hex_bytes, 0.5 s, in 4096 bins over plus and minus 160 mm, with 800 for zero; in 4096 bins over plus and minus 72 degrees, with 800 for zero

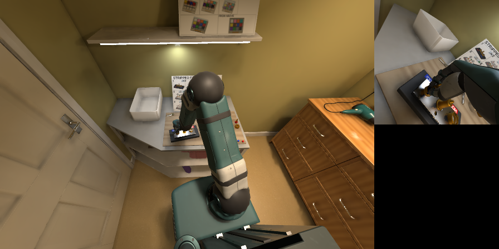R -71 740 529, -1 100 2, -41 -2 91, 2, tips 15 37 124, 24 53 124, 6 55 125. Base. Head -12 52. Camera 821, 0 78 62, 100 0 0

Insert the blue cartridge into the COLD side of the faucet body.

8057E483D800800800FFF800800800800800800800800800800800800800800
